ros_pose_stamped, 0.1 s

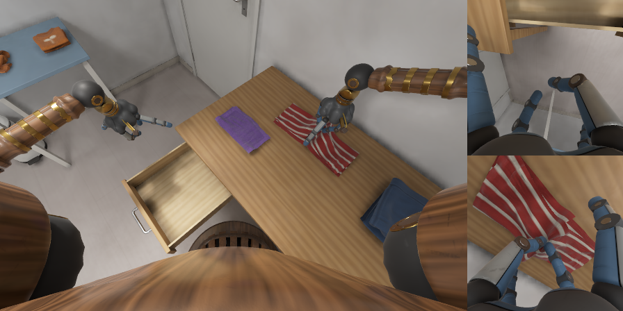R 607 -399 861, 0 0 -100, 76 65 0, 0, tips 0 -9 179, 116 0 177, 0 9 179, -116 0 177. L 602 421 870, 24 -7 -97, -97 -1 -24, 24, tips 0 22 179, 146 0 158, 0 -22 179, -146 0 157. Base. Head 0 63. Camera 99 0 1595, 45 0 -89, 0 -100 0
right_pose: {position: {x: 0.6068, y: -0.3990, z: 0.8614}, orientation: {x: -0.419, y: -0.908, z: -0.001, w: 0.001}}
right_gripper: {position: 0.0000}
right_thumb: {thumb_x: 0.0000, thumb_y: -0.0091, thumb_z: 0.1792}
right_index: {index_x: 0.1156, index_y: 0.0000, index_z: 0.1771}
right_middle: {middle_x: 0.0002, middle_y: 0.0090, middle_z: 0.1793}
right_ring: {ring_x: -0.1162, ring_y: 0.0002, ring_z: 0.1770}
left_pose: {position: {x: 0.6021, y: 0.4207, z: 0.8699}, orientation: {x: -0.703, y: 0.700, z: -0.109, w: 0.061}}
left_gripper: {position: 0.0244}
left_thumb: {thumb_x: 0.0000, thumb_y: 0.0218, thumb_z: 0.1787}
left_index: {index_x: 0.1459, index_y: 0.0001, index_z: 0.1575}
left_middle: {middle_x: 0.0003, middle_y: -0.0222, middle_z: 0.1786}
left_ring: {ring_x: -0.1460, ring_y: 0.0001, ring_z: 0.1574}
base: {forward: 0.0000, left: 0.0000, turn_left: 0.000}
head: {pan: 0.002, tilt: 1.100}

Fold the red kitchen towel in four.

right_pose: {position: {x: 0.6078, y: -0.3985, z: 0.8590}, orientation: {x: -0.419, y: -0.908, z: -0.001, w: 0.000}}
right_thumb: {thumb_x: 0.0000, thumb_y: 0.0274, thumb_z: 0.1506}
right_index: {index_x: 0.1155, index_y: 0.0000, index_z: 0.1771}
right_middle: {middle_x: 0.0000, middle_y: -0.0391, middle_z: 0.1329}
right_ring: {ring_x: -0.1158, ring_y: 0.0002, ring_z: 0.1772}
left_pose: {position: {x: 0.6019, y: 0.4208, z: 0.8699}, orientation: {x: -0.703, y: 0.700, z: -0.109, w: 0.061}}
left_thumb: {thumb_x: 0.0000, thumb_y: 0.0222, thumb_z: 0.1787}
left_middle: {middle_x: -0.0001, middle_y: -0.0228, middle_z: 0.1789}
left_ring: {ring_x: -0.1459, ring_y: 0.0001, ring_z: 0.1575}
head: {pan: 0.004, tilt: 1.099}
